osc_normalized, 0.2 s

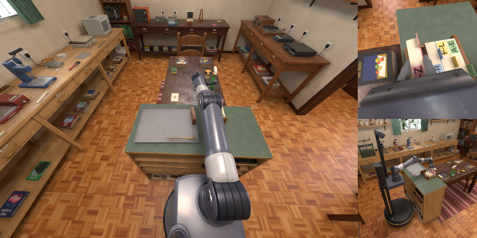R 706 -104 967, -17 -66 -73, -97 0 22, 33. Base. Head 1 51. Camera 18 156 1598, 62 1 -78, 2 -100 0

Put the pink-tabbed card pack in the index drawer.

[0.002, 0.015, -0.093, -0.034, 0.002, 0.001, 0.54, 0.000, 0.000, 0.000, 0.000, 0.000]
